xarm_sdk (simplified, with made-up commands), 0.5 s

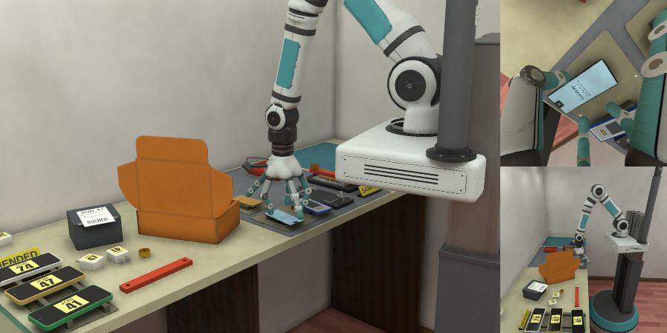R 432 -30 48, 0 0 -100, -34 -94 0, 73, tips 0 -44 147, 112 -37 129, 26 36 146, -26 36 146, -112 -37 129. Base. Camera -323 1235 600, 54 -79 -28, -83 -56 -3
arm.set_servo_cartesian([432.5, -29.7, 48.3, 179.8, 0.1, -19.8])
arm.set_gripper_position(391)
arm.move_thumb(0.0, -44.2, 146.8)
arm.move_index(112.4, -36.9, 129.4)
arm.move_middle(26.1, 35.9, 146.3)
arm.move_ring(-26.1, 35.9, 146.3)
arm.move_little(-112.4, -36.9, 129.4)
base.move(0.0, 0.0, 0.0)

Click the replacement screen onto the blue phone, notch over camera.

arm.set_servo_cartesian([430.1, -28.5, 28.3, 179.8, 0.1, -19.8])
arm.set_gripper_position(364)
arm.move_thumb(0.0, -40.2, 146.8)
arm.move_index(112.5, -37.0, 129.3)
arm.move_middle(24.1, 33.4, 146.3)
arm.move_ring(-24.2, 33.4, 146.3)
arm.move_little(-112.5, -37.0, 129.3)
base.move(-0.1, 0.0, 0.0)
